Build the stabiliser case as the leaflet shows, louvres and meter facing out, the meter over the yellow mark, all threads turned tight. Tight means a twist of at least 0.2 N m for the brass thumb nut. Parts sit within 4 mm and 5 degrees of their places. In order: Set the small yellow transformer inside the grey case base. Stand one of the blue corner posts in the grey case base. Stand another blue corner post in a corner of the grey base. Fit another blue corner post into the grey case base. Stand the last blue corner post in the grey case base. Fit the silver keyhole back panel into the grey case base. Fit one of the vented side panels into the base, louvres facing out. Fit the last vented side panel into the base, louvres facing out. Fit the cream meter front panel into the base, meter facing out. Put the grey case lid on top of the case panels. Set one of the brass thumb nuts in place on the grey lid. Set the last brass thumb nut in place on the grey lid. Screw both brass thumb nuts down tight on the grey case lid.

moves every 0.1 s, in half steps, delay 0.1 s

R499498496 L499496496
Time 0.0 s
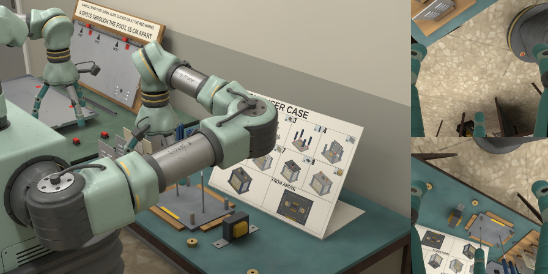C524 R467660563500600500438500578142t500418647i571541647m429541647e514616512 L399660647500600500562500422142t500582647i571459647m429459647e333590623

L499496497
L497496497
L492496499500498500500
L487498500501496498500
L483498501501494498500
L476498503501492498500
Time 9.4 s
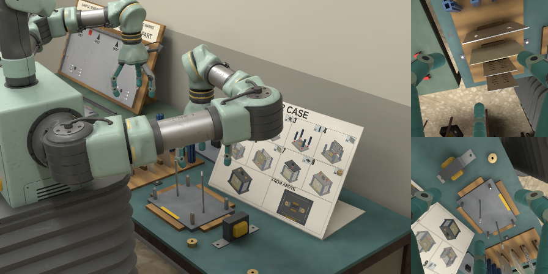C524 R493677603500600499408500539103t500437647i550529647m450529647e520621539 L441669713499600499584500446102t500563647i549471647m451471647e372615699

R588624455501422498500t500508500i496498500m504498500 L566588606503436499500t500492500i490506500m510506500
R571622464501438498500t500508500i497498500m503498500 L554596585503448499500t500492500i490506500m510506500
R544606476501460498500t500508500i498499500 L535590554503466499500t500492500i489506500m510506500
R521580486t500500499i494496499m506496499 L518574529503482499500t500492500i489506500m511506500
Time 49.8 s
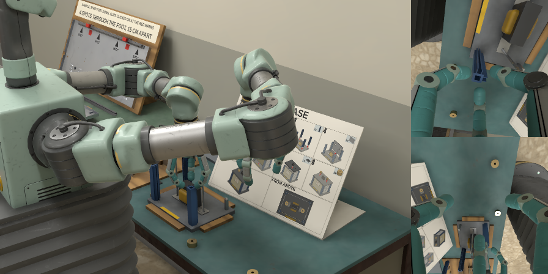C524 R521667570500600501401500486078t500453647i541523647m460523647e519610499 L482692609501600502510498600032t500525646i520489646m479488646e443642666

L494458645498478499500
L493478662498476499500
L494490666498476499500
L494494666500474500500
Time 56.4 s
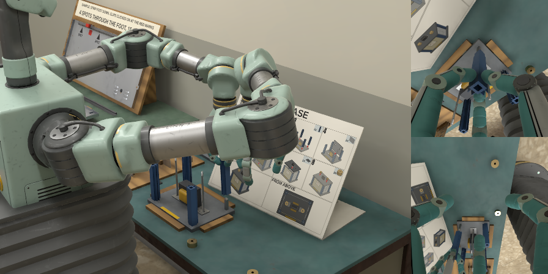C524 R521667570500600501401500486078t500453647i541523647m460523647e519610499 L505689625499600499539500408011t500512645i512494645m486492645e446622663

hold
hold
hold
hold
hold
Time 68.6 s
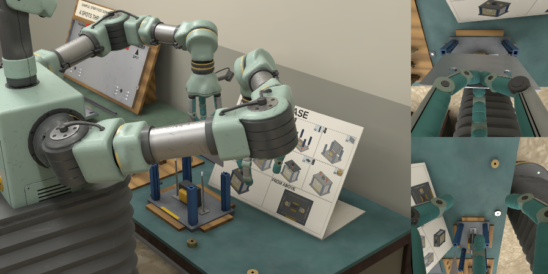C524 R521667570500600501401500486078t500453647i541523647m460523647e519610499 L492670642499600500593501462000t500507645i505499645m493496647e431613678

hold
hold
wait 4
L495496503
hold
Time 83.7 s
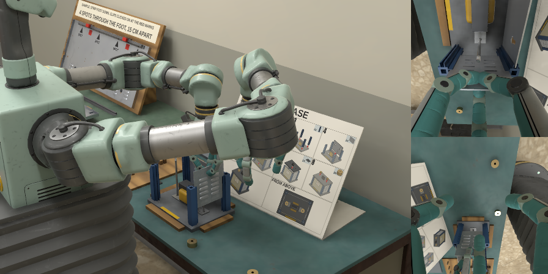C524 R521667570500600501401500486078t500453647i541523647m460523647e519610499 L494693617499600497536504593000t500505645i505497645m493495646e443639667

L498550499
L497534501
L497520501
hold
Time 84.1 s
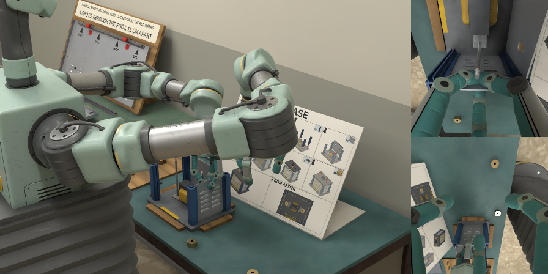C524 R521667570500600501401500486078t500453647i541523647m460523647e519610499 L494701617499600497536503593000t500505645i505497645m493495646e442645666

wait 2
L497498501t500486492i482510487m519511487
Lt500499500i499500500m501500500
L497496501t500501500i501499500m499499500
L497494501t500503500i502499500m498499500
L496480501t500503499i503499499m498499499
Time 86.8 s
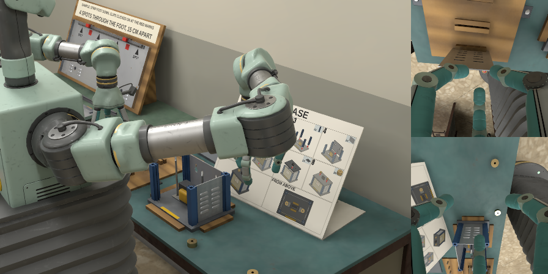C524 R520667570500600501401500486078t500453647i541523647m460523647e519610499 L420692678497600495595502469034t500525646i522488646m478487647e354628698

L494558504
L498536499
L499516497
hold
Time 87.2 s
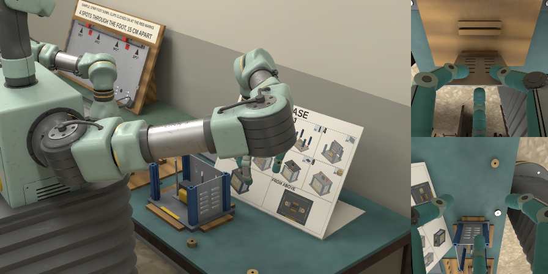C524 R521667570500600501401500486078t500453647i541523647m460523647e519610499 L418702681496600496593502463034t500525646i522488646m478487647e352631697

hold
hold
hold
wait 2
L502498494
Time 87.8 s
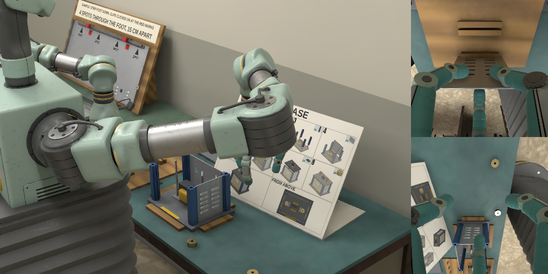C524 R521667570500600501401500486078t500453647i541523647m460523647e519610499 L417703681496600496593502463034t500525646i522488646m478487647e352631697

hold
hold
hold
hold
Lt500496500i496502500m505503500
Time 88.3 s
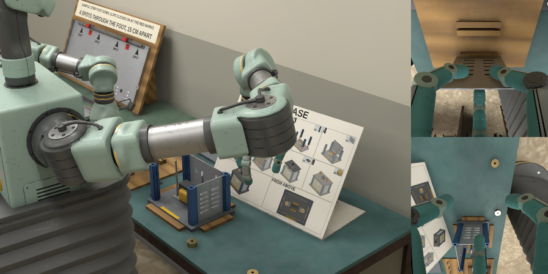C524 R520667570500600501401500486078t500453647i541523647m460523647e519610499 L418703680496600496593502463034t500525646i522488646m478487647e352631698

hold
Lt500496500i496502500m505503500
Lt500496500i496502500m505503499
Lt500496500i496502500m505503500
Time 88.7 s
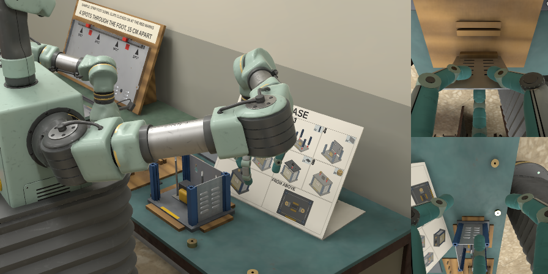C524 R520667570500600501401500486078t500453647i541523647m460523647e519610499 L418703680496600496593502463024t500520646i518489646m483490647e352631698

Lt500496500i496502500m505503500
Lt500496500i496503500m504502500
Lt500496500i496503500m505503500
Lt500496500i496503500m505503500
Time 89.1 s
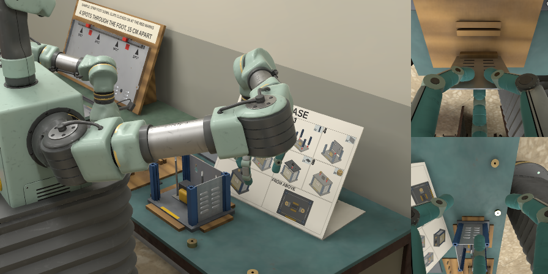C524 R520667570500600501401500486078t500453647i541523647m460523647e519610499 L418703680496600496593502463014t500515646i514492647m489493647e352631698

Lt500496500i496502500m505503500
Lt500496500i495502500m505503500
Lt500501500i495502500m501501499
Lt500501500i495503500
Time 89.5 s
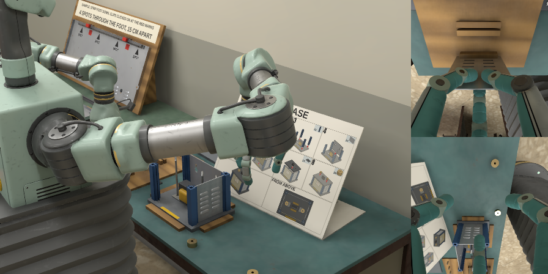C524 R520667570500600501401500486078t500453647i541523647m460523647e519610499 L418703680496600496593502463005t500512647i510495647m492495648e352631698

Li494503499
Lt500489495i487507491m516509491
Lt500478488i475513479m529516479
Lt500471480i467517466m537521465
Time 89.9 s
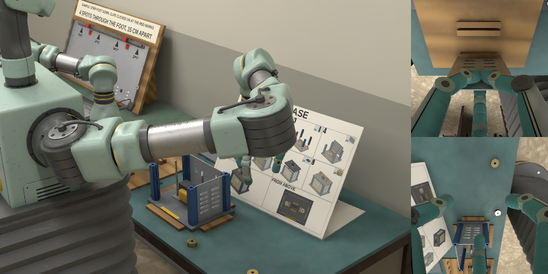C524 R520667570500600501401500486078t500453647i541523647m460523647e519610499 L418703680496600496593502463000t500510645i506499646m492496647e352631698

Lt500474481i468516468
L501488498i469516470
L501470498t500475482
L504442495500504500500
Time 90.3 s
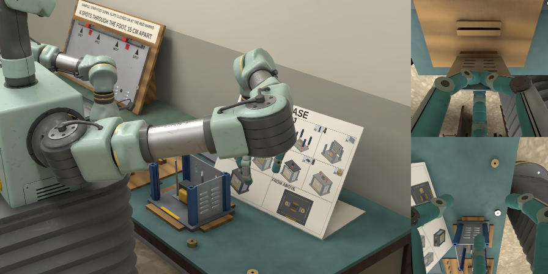C524 R520667570500600501401500486078t500453647i541523647m460523647e519610499 L418703680496600496593502463000t500508644i505499645m493496647e352631698

L512410489500512500500
L535388478501532498500
L567386457501562498500
L595394441499588496500
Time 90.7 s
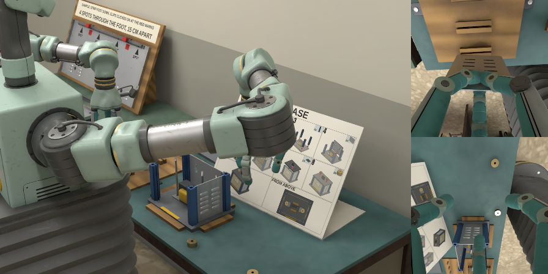C524 R520667570500600501401500486078t500453647i541523647m460523647e519610499 L421689678496600496589501454000t500508644i505499645m493496646e354628698

L614406428499606496500e645436508
L622410422499614496500e655430496
L623414420499616496500
L623414420499616496500
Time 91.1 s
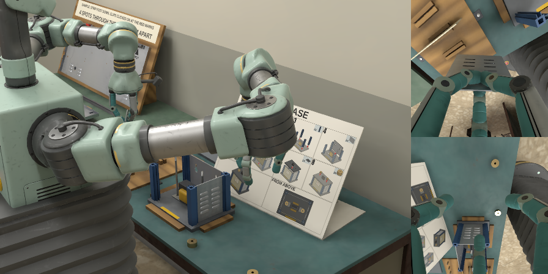C524 R521667570500600501401500486078t500453647i541523647m460523647e519610499 L439674668497600498550499413000t500508644i505499645m493496646e374619699

R497496497500500500500 L623416420499616496500
L617436425501610496500
L604478433501598496500
L578520448501576496500
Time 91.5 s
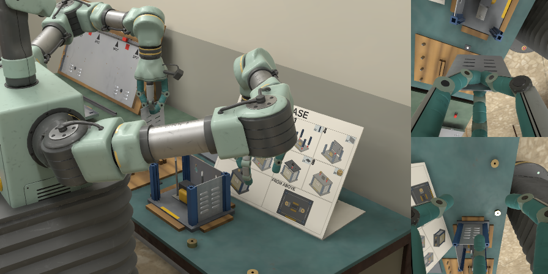C524 R521667570500600501401500486078t500453647i541523647m460523647e519610499 L459662656498600499489499401000t500508644i505499645m493496646e398607694

L546546469499546497500
L520550485499522497500
L503542497
L498530499
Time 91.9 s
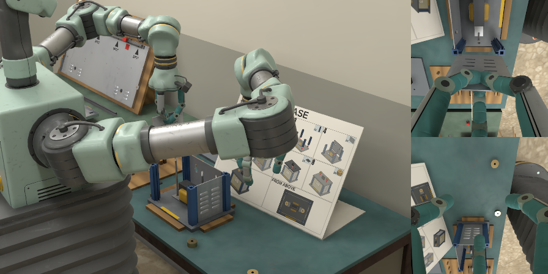C524 R521667570500600501401500486078t500453647i541523647m460523647e519610499 L467669650499600499463499407000t500508644i505499645m493496646e409608690

hold
L498506499
hold
hold
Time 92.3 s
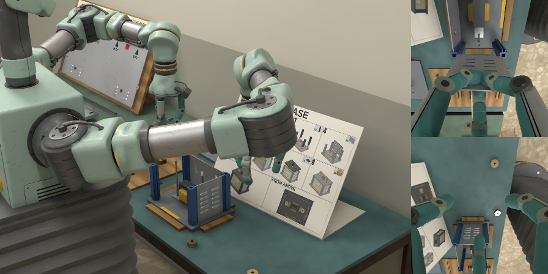C524 R521667570500600501401500486078t500453647i541523647m460523647e519610499 L467672650499600499463499407000t500508644i505499645m493496646e410610691

hold
hold
hold
L496498501
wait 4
L496500499504498501500
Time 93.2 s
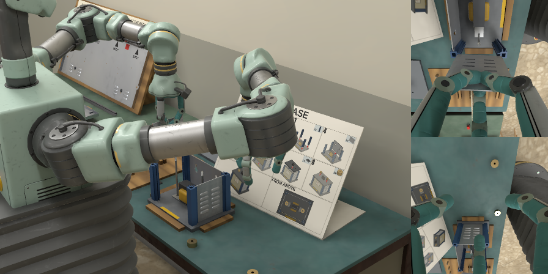C524 R521667570500600501401500486078t500453647i541523647m460523647e519610499 L467672651499600499463499407000t500508644i505499645m493496646e409610691

L496504499506494502500
L496508499506494502500
L498510499504494501500
L498512499
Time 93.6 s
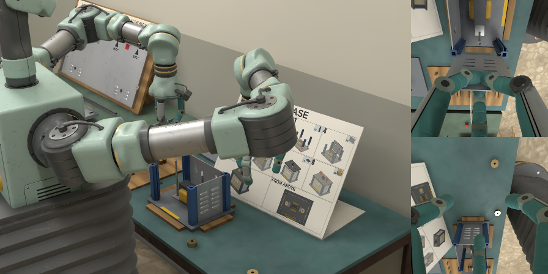C524 R521667570500600501401500486078t500453647i541523647m460523647e519610499 L467674651498600502465501406000t500508644i505499645m493496646e410610690

L498512499
L498512499
L496512499
L496512499
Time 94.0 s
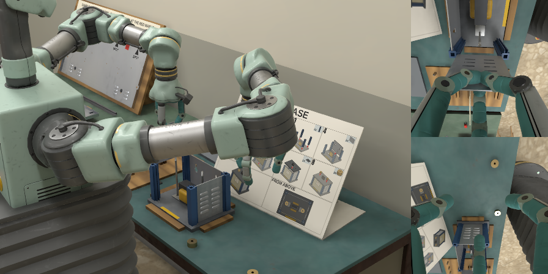C524 R521667570500600501401500486078t500453647i541523647m460523647e519610499 L467676651498600502466501406000t500508644i505499645m493496646e411612690

L496512499
hold
hold
hold
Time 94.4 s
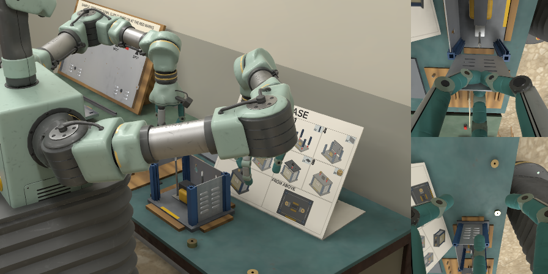C524 R521667570500600501401500486078t500453647i541523647m460523647e519610499 L467678651498600502466501406000t500508644i505499645m493496646e411613691

L498498499
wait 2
L498512499
L498530499
L498554499
L498568499503500499500
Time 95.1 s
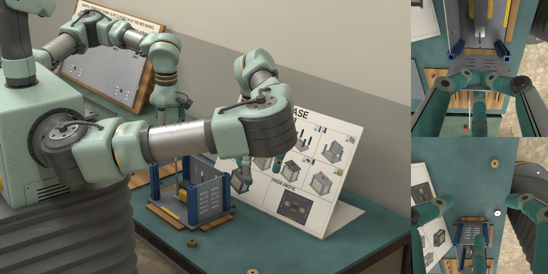C524 R521667570500600501401500486078t500453647i541523647m460523647e519610499 L467680651498600502466501406000t500508644i505499645m493496646e411614691

L498578499
L498578499
L498574499
L498566499
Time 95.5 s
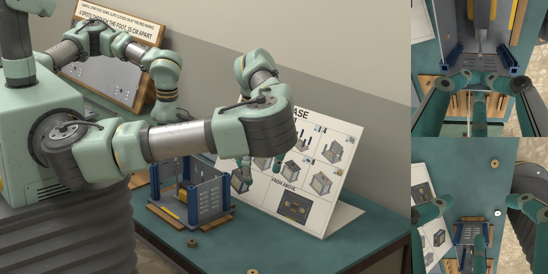C524 R521667570500600501401500486078t500453647i541523647m460523647e519610499 L467692651498600503466502406000t500508644i505499645m494496646e412621691

L498552499
L498536499
L498518499
hold
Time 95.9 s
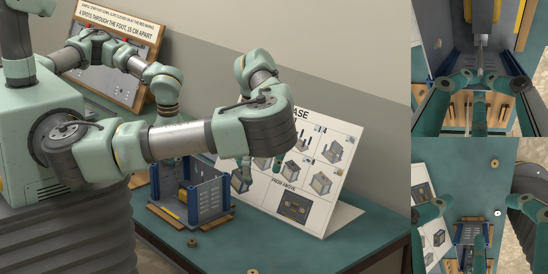C524 R521667570500600501401500486078t500453647i541523647m460523647e519610499 L467702651498600503466502406000t500508644i505499645m494496646e413627691

L499500497
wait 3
Lt500487492i482509487m520512486
L498498499t500499500i499500500m501500500
Lt500501500i501499500m499499500
L498494499t500502500i502499500m498499500
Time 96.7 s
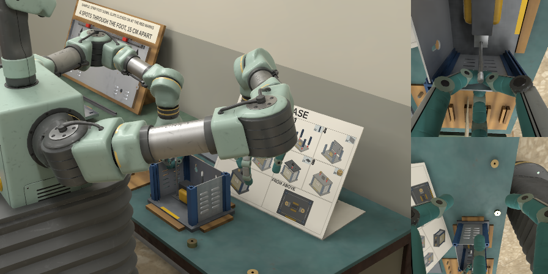C524 R521667570500600501401500486078t500453647i541523647m460523647e519610499 L467702651498600503466503406000t500508645i506499645m493496647e414628691

L498480499t500503499i503499499m498499499
L497458501500498500500t500508500i508495500m492496499
L492422510501490498500t500514501i513491501m485492499
L482398523501478498500t500511502i512491502m488493500
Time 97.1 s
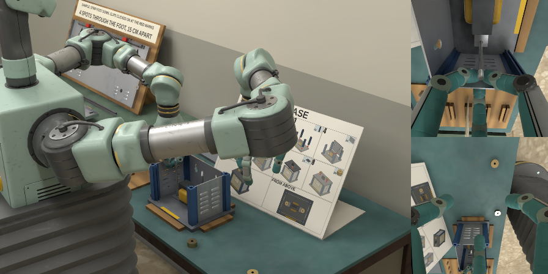C524 R521667570500600501401500486078t500453647i541523647m460523647e519610499 L467700651498600503466502406007t500513645i510497645m489494647e413626691

L460404556499446496500t500507501m493496500
L440430592500412494500
L423466620499384491500
L416488634499372491500t500501500i501499500
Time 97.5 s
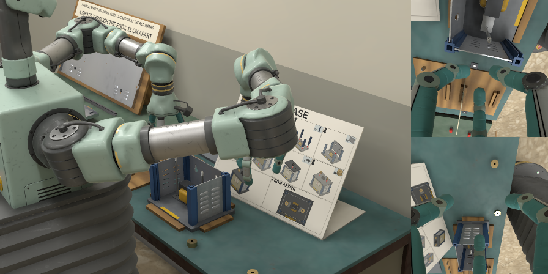C524 R521667570500600501401500486078t500453647i541523647m460523647e519610499 L463686658499600503490503401033t500524646i521489647m478487646e404619694

L412504640499368491500
L412510640499366491500
L416524633499372491500
L423542620497382491500
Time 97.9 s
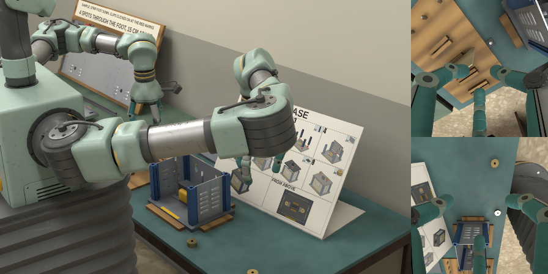C524 R520667570500600501401500486078t500453647i541523647m460523647e519610499 L450686680502600503558501418034t500525646i522488647m478487646e381623700

L444564587498416493500
L467576550499450497500
L485572520
L496558505
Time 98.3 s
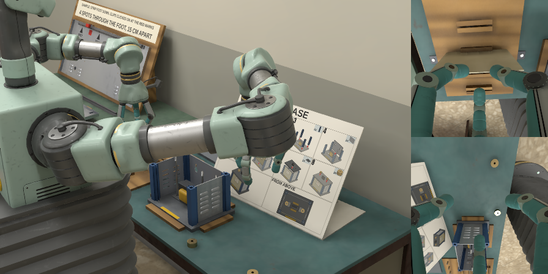C524 R520667570500600501401500486078t500453647i541523647m460523647e519610499 L440694696505600503591497460034t500525646i522488647m478487646e367629700

L499536497
hold
L499504497501500498500
L499498497
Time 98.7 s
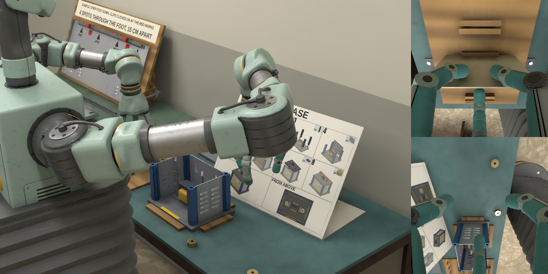C524 R521667570500600500401500486078t500453647i541523647m460523647e519610499 L439702697504600503593498462034t500525646i522488647m478487646e367632700

hold
hold
Lt500496500i495502500m504502500
hold
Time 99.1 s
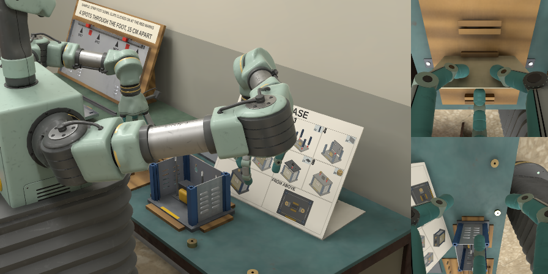C524 R520667570500600501401500486078t500453647i541523647m460523647e519610499 L439703697505600503593497462034t500525646i522488647m478487646e367632700

Lt500496500i495502500m504502500
Lt500496500i495503500m504502500
Lt500496500i495503500m504502500
Lt500496500i495503500m504502500
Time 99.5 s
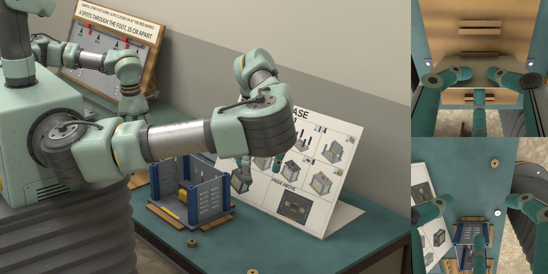C524 R520667570500600501401500486078t500453647i541523647m460523647e519610499 L439703697505600503593497462022t500519646i516491647m483490646e367632700

Lt500496500i495503499m504503500
Lt500496500i495503499m504503500
Lt500496500i495503500m504503500
Lt500496500m504502500
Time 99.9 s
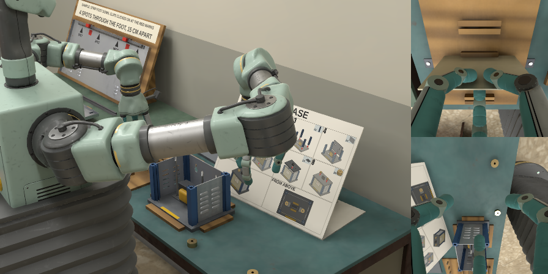C524 R520667570500600501401500486078t500453647i541523647m460523647e519610499 L439703697505600503593497462011t500515646i510494646m487493647e367632700

Lt500496500i496502500m505502500
Lt500496500i495503500m505502500
Lt500495500i498501499m501500499
Lt500495500i500500499m500500499
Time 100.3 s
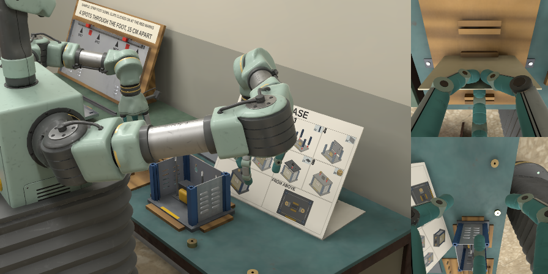C524 R520667570500600501401500486078t500453647i541523647m460523647e519610499 L439703697505600503593497462003t500510647i507497648m491494648e367632700

Lt500495500
Lt500495497i490505495m510506495
Lt500485489i476514483m524514484
Lt500476481i466520470m534520471
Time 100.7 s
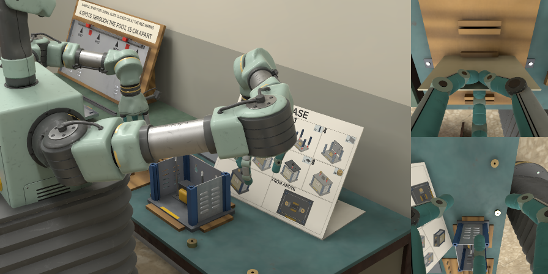C524 R520667570500600501401500486078t500453647i541523647m460523647e519610499 L439703697505600503593497462001t500507647i506496647m491494647e367632700

L499486497t500473479i465520466m535520467
L499470497
L499440496t500474481i466519467m534519468
L501404492
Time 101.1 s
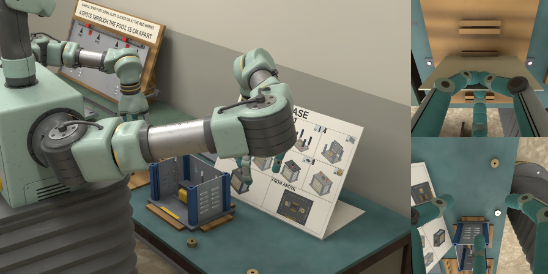C524 R520667570500600500401500486078t500453647i541523647m460523647e519610499 L439701697505600503593497462000t500506645i505497646m492496646e367632700

L507376477
L516358457499500502500
L527362431
L538376403
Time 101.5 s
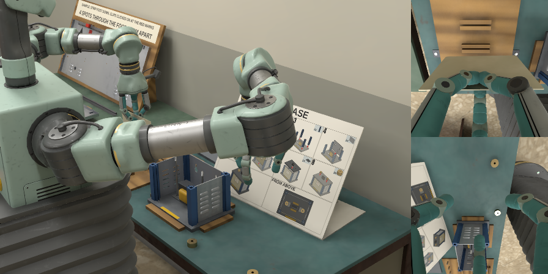C524 R520667570500600500401500486078t500453647i541523647m460523647e519610499 L441682694505600503593497462000t500506645i505497646m492496646e367626700

L546400380499500504500
L553426364
L558444355497500503500
L560458349497500503500
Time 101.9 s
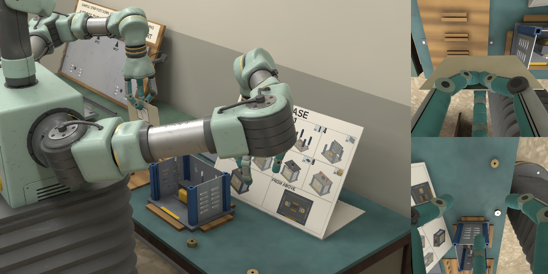C524 R520667570500600500401500486078t500453647i541523647m460523647e519610499 L448667675503600503593498462000t500506645i505497646m492496646e379617699

L561462347
L561466347497500503500
L561468347
L561472347497500503500
